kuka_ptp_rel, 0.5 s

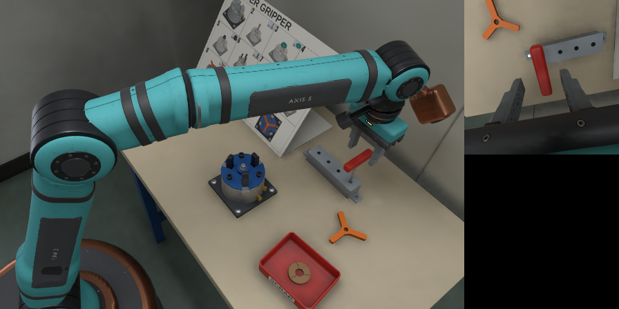R joints 11 17 76 0 86 -20, 822 -145 156, 0 0 -100, -16 99 0, 50. Camera 324 -507 840, 27 55 -79, 90 -44 0

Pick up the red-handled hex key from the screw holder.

PTP_REL {A1 0.16, A2 -0.79, A3 5.02, A4 0.60, A5 -5.86, A6 0.24}
GRIP(39.7)
